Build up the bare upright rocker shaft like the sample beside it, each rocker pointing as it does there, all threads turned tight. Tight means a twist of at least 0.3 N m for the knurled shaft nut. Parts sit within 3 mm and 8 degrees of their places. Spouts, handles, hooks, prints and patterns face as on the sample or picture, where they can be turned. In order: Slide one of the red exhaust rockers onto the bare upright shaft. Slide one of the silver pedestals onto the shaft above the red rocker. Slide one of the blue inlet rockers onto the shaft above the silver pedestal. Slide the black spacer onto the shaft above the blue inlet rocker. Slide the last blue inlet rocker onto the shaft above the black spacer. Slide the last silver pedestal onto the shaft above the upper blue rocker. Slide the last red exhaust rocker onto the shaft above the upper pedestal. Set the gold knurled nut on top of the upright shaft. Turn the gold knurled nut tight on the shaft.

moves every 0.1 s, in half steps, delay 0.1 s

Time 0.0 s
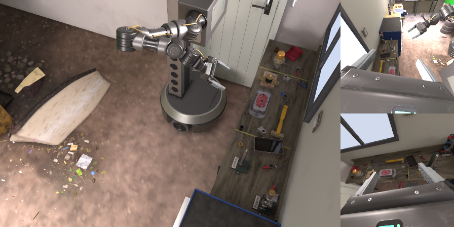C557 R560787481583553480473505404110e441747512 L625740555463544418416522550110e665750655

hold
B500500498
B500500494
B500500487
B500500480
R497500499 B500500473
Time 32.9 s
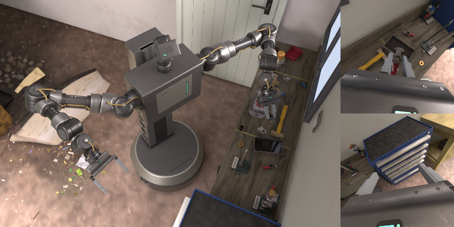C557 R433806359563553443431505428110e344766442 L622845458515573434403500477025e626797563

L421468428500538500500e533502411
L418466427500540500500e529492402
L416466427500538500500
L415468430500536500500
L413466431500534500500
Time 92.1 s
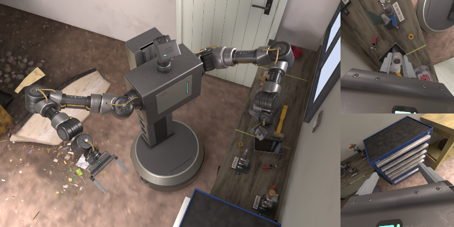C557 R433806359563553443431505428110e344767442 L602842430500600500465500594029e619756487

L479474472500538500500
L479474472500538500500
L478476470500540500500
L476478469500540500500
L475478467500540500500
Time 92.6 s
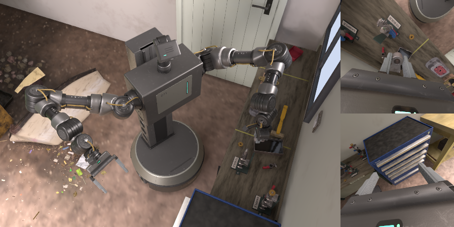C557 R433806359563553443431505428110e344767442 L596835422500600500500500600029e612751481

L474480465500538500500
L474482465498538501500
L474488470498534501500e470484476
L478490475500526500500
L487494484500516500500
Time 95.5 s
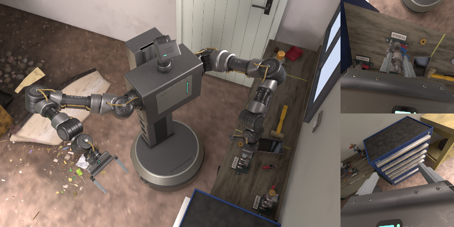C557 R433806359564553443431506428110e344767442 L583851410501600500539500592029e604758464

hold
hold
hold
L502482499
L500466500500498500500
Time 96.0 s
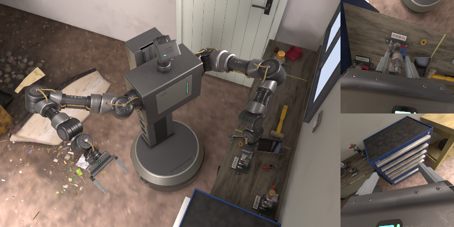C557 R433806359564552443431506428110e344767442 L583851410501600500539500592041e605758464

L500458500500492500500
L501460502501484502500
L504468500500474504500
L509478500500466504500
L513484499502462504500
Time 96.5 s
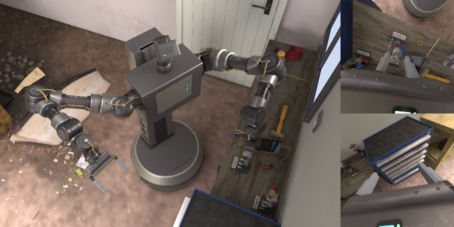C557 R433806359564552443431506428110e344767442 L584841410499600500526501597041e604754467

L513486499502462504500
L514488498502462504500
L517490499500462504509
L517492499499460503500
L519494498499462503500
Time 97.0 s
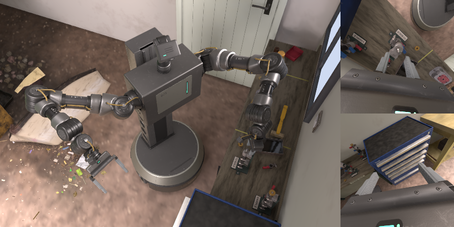C557 R433806359564552443431506428110e344767442 L587838410495600499491500600046e606754469

L519494498499462503500
L519496498499462503500e505494511
L519498498499460503500e500486511
L521498498499460503500
L521498498499462503500
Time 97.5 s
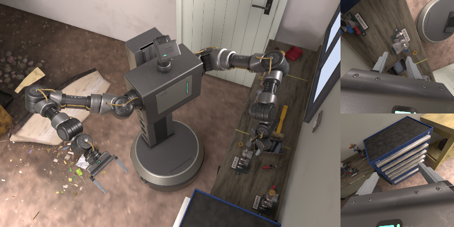C557 R433806359564552443431506428110e344767442 L592837410493600497457500590050e608754471

L521500498498462501500
L521502498498462501500
L518502496498460501500
L518502496498460501500
L519504498498462501500
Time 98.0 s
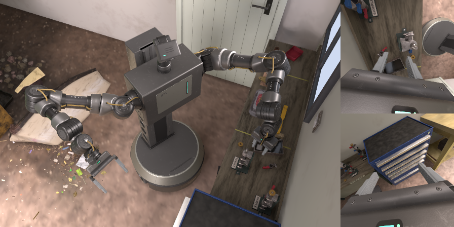C557 R433806359564552443431506428110e344767442 L597837409494600493428500570050e611756474

L521504498499462503500
L521504498498462501500
L519506498498460501500
L517508499498460501500
L518508496498460501500e504502505
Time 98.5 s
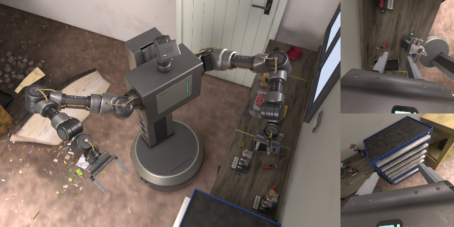C557 R433806359564552443431506428110e344767442 L602838408495599490410500544050e614759475

L518508496498462501500e498490505
L518508496497462499500e500494504
L517508499497462499500e506506504
L517510499498462501500e508512503
L517512499498462501500
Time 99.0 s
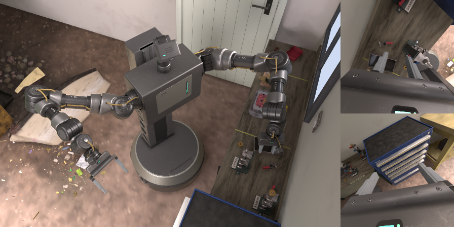C557 R433806359564552443431506428110e344767442 L607841408500599487400500506050e615759476

L516512497497462499500
L516512497497460499500
L517512499497462499500
L515514500497462499500
L515514500497462499500
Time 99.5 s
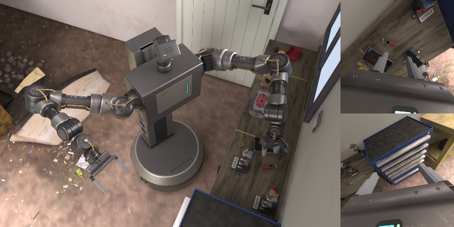C557 R433806359564552443431506428110e344767442 L612844407504599486404500471050e616763476

L514516498497460499500
L514516498497460499500
L514516498499462498500e494500492
L513516501499462498500e491494489
L513516501499462498500e493500490
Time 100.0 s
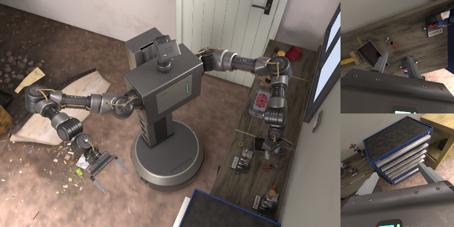C557 R433806359564552443431505428110e344767442 L615848407510599487420500440050e617766475

L513518501497462499500e498510490
L513520501497462499500e497512488
L513520501499460498500
L511520500499462498500
L511520500499462498500e490506482
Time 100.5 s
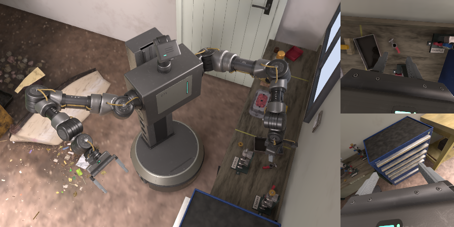C557 R433806359564552443431505428110e344767442 L619853407516598490447500415050e615768472

L511522500498462496500e488502481
L511522500498462496500e489508481
L510526502499460498500
L510528502499460498500
L509528500499462498500
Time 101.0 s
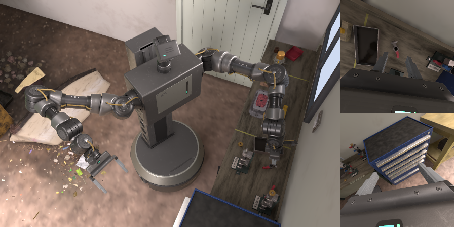C557 R433806359564552443431506428110e344767442 L621859407520598496479500402050e613771467

L507532501501462497500
L505534502500462496500e485518476
L505540502500462496500e483516475
L507540501499464498500e485522476
L503540501499474498500
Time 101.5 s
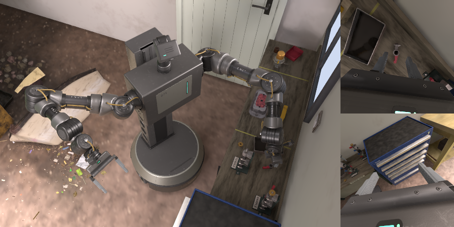C557 R433806359564552443431506428110e344767442 L623869407523597504514500401050e610776461

L503536501499484498500
L502522499500492500500
L500510500500496500500
hold
hold
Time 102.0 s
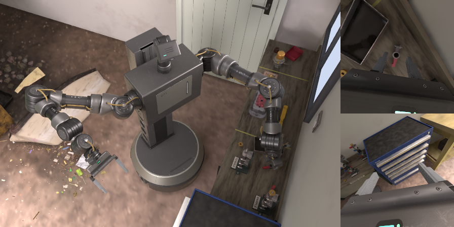C557 R433806359564553443431506428110e344767442 L624875407523597506525500403050e609782458

L501500502
hold
hold
hold
L500514500
L500528500
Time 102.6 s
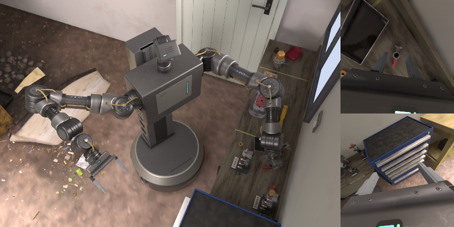C557 R433806359564552443431506428110e344767442 L624875407523597506525500403050e609782458

L501542502
L501544502
L501538502
L500528500
L500514500
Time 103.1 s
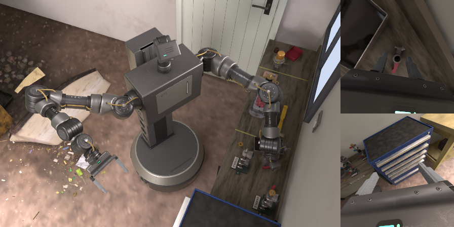C557 R433806359564553443431506428110e344767442 L624885408523597506525500403050e609788457

L500506500
hold
L500500500500500500470
hold
hold
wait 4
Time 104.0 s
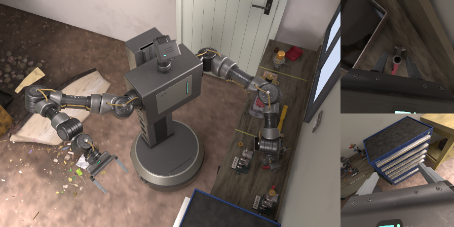C557 R433806359564552443431506428110e344767442 L624886408523597506525500403050e609790457

hold
hold
hold
L500498500500500500494
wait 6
L500482500
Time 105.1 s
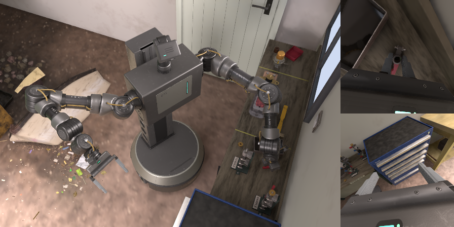C557 R433806359564553443431506428110e344767442 L624886407523597506525500403025e609790457

L500466500500502500500
L500458500500512500500
L498460501500524500500
L496462500500534500500
L495466498500538500500
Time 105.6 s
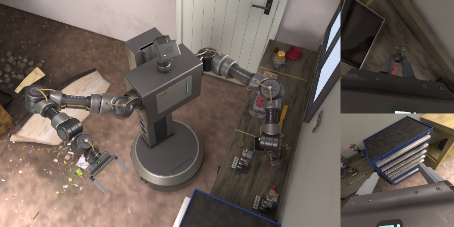C557 R433806359564552443431506428110e344767442 L624879407523597504517500401025e610784459

L494466501500540500500
L492466501500540500500e508464518
L489466500500538500500e506462519
L489466500500538500500
L487466499501540502500
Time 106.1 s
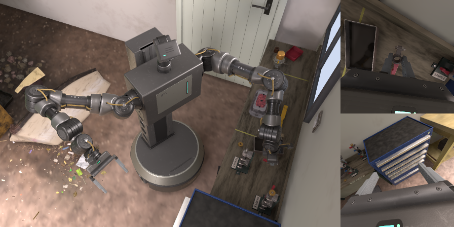C557 R433806359564552443431506428110e344767442 L621869407524597494478500402025e612775464

L486468502501540502500
L484468503500538500500
L484468503500538500500
L483466501500540500500
L483466501500540500500
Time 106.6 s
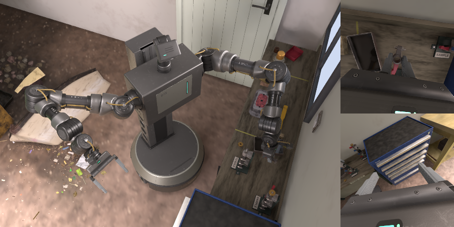C557 R433806359564552443431506428110e344767442 L618862408520597488448500414025e614768470

L481468502500538500500
L481468502500538500500e500470520
L479468502500540500500
L479468502500538500500
L480468504501538502500
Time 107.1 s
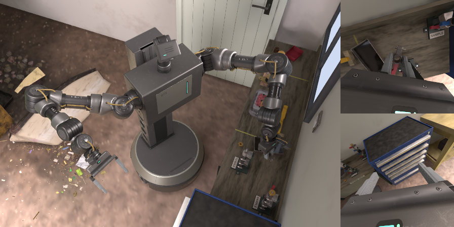C557 R433806359564553443431506428110e344766442 L612853408514597481419500441025e615761476

L480468504501540502500
L479468502500540500500
L477468503500538500500
L476468504500538500500
L477468503500540500500
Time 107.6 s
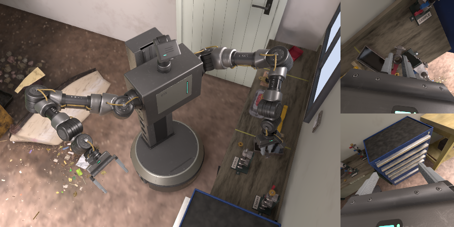C557 R433806359564552443431506428110e344766442 L607845409507597477404500473025e615756481

L477468503500540500500
L477468503500538500500e493476514
L478470505500538500500e492478512
L477468503501540502500e491478510
L477470503501540502500
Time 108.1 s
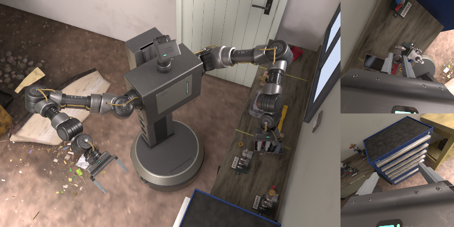C557 R433806359564552443431506428110e344767442 L602838410499597476400501505025e614750484

L477470503500538500500
L480474504500534500500
L482476504500528500500
L487484501500518500500
L494492501500510500500
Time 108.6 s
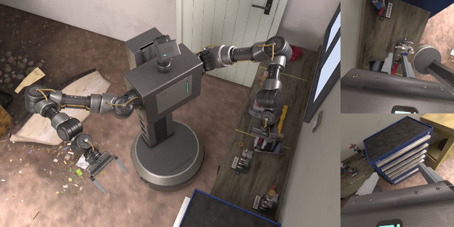C557 R433806359564552443431506428110e344767442 L596830410491597478408500538025e612746486

hold
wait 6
L501500502
hold
hold
hold
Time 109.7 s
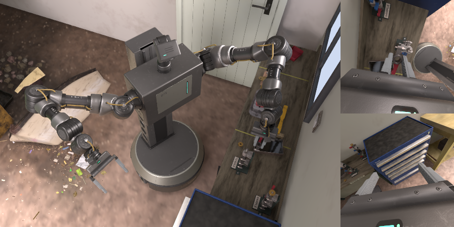C557 R433806359564552443431506428110e344767442 L596830411491597479409500541025e612746486

L483500501
L465502500
L453504497
L448508496
L458518499
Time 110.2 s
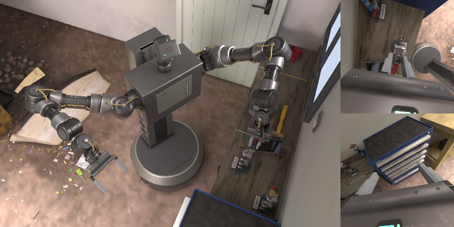C557 R433806359564552443431505428110e344767442 L590831410491597478409500541025e611745484

L474526500
L487530501
L496528500
L500528500e503512492
L500524500e502510495
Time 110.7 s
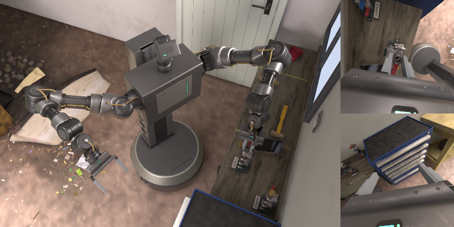C557 R433806359564553443431506428110e344767442 L583837410491597479409500541025e611748480

L501522502e502510495
L500520500
L500518500
L500516500500500500512
L501510502
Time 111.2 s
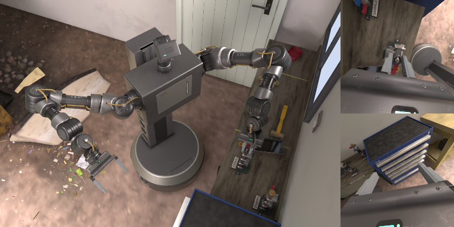C557 R433806359564553443431506428110e344767442 L583843410490597479409500541025e611751479

hold
hold
L500500500
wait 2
L502484504
L503468507
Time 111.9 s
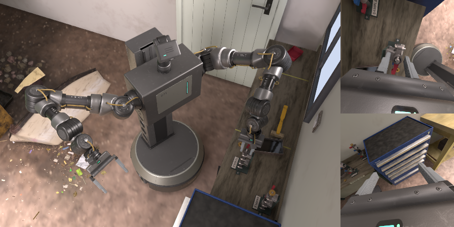C557 R433806359564552443431506428110e344767442 L583845410491597479409500541037e612752478

L506456513502492499500
L509456520504484498515
L514472533506476498500
L517498545510468498500
L519524555512464497500
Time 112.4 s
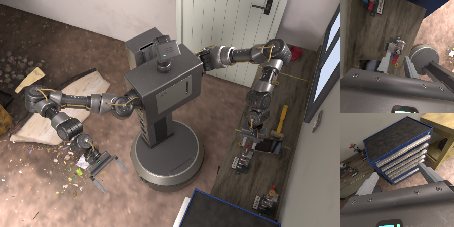C557 R433806359564552443431506428110e344767442 L585836414494598480405500531041e611747484

L517542558512462497500e511506510
L513550555511464500500
L510554552509462500500
L505556546509462500500
L502556540509462500500
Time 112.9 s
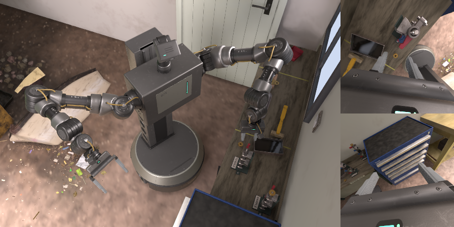C557 R433806359564552443431506428110e344767442 L589846428500599488400500498052e615750486

L500554535509464500500
L498554531507464501500
L495554528507462501500e520552487
L494556527508462503500
L494562520506462504500
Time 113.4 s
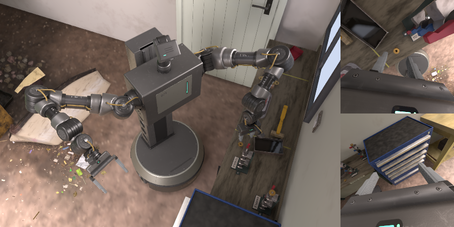C557 R433806359564552443431506428110e344767442 L589860438502600496406500465052e619760483

L494564516505464502500
L494554511503476501500
L496538506501488502500
L499520503501494502500
L498510501
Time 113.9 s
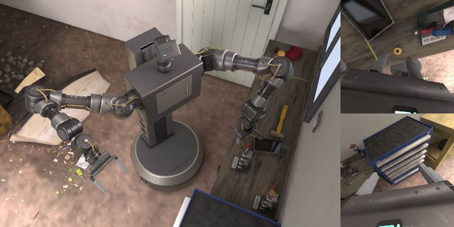C557 R433806359564553443431506428110e344767442 L587874441500600500418500442052e621771480

hold
L500500500
hold
hold
hold
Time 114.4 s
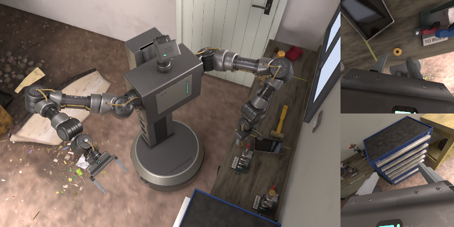C557 R433806359564552443431506428110e344767442 L587876441500600500419500441052e621773479

hold
L500514500
L500528500
L500542500e508548494
L500546500499500498500e508552492
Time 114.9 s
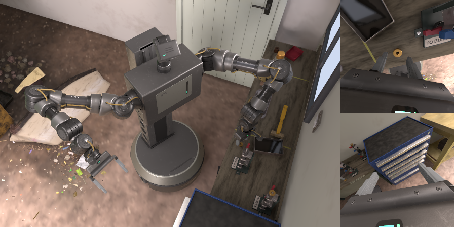C557 R433806359564552443431506428110e344767442 L587879441500600500419500441052e622775479

L500540500
L500526500
L498514501
hold
hold
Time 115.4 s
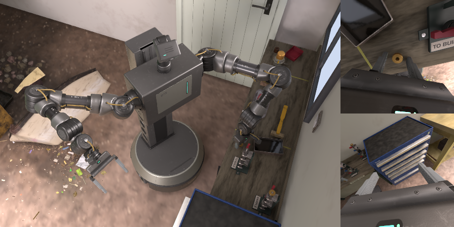C557 R433806359564552443431506428110e344766442 L587887441500600500419500441052e623783477

L500500500500500500470
hold
hold
hold
hold
hold
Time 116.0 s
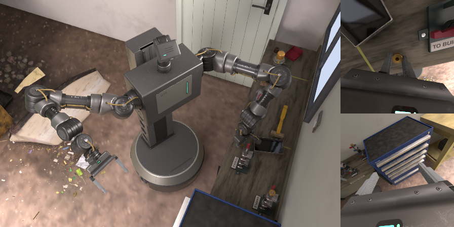C557 R433806359564552443431506428110e344767442 L587887441500600500419500441027e623784477

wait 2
L501484502
L500464500500498500500
L498438496500486500500
L496422495500474500500
L490414491500466500500
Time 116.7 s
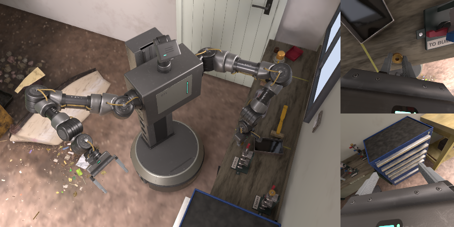C557 R433806359564553443431506428110e344767442 L587882441500600500420500440027e623779478

L485414487500464500500e483436505
L483416481501462502500e477434501
L483420477501462502500e475444498
L483424470500462500500
L481426467500462500500
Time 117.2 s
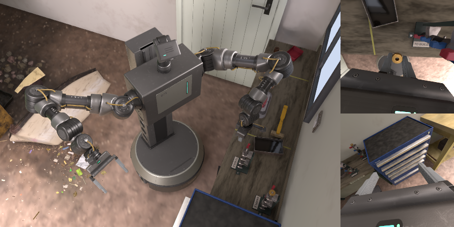C557 R433806359564552443431506428110e344767442 L584861438500600500443500418027e619763480

L482428464500462500500
L485430461500462500500
L486434454500462500500
L488440448500460500500e455454478
L495450443500460500500e449452474
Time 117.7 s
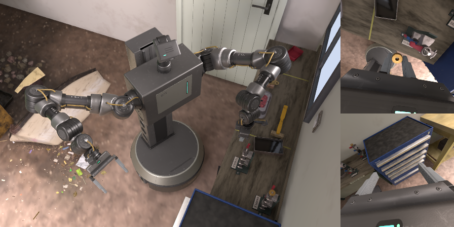C557 R433806359564552443431506428110e344767442 L580842429500600500474500403027e611752477

L499460442500464500500e455468472
L502474449500470500500
L504488463500478500500
L504496479499486498500
L502498490499492498500
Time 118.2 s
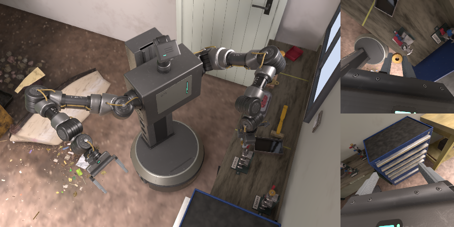C557 R433806359564552443431506428110e344767442 L579831414500600501507501400027e601746470

hold
L499500498
hold
L500500500
hold
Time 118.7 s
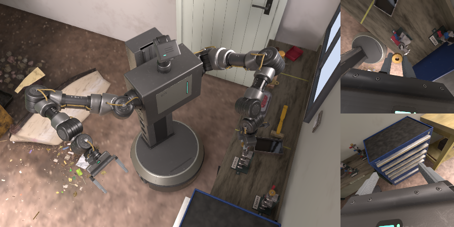C557 R433806359564552443431506428110e344767442 L579831413501600500511500401027e600746469

hold
L512504493
L522510486499500503500
L522518486
L514522492
L506520498
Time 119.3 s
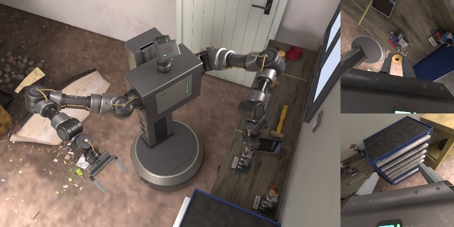C557 R433806359564553443431506428110e344767442 L582833410499600500511500401027e601748468

L502516499
L500512500
L500512500
L500512500
L500516500
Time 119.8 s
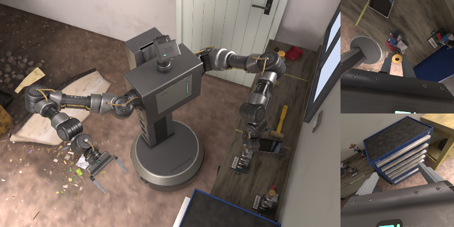C557 R433806359564552443431506428110e344767442 L583836410500600500511500401027e602750467

hold
hold
hold
L503508501
L503502501
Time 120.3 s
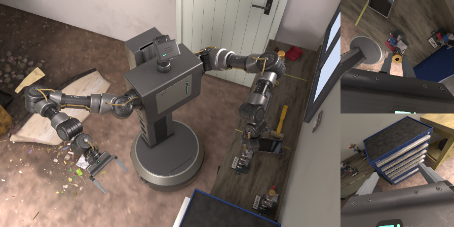C557 R433806359564552443431506428110e344767442 L583837410500600500510500401027e602751467

L503500503
L503496503
hold
L501496502
L500502500
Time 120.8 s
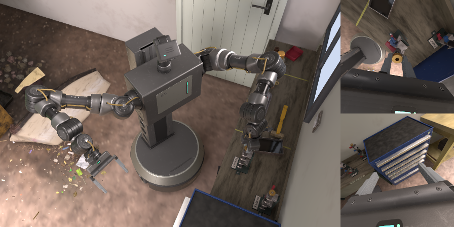C557 R433806359564553443431506428110e344767442 L583837410500600500511500401027e603750468

L500504500
L500506500
L501506502
L500506500
L500506500
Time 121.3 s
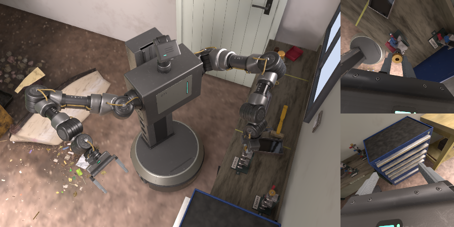C557 R433806359564553443431506428110e344767442 L583837410500600500511500401027e603751467

hold
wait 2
L500502500
L500502500500500500510
L500502500500500500507
hold
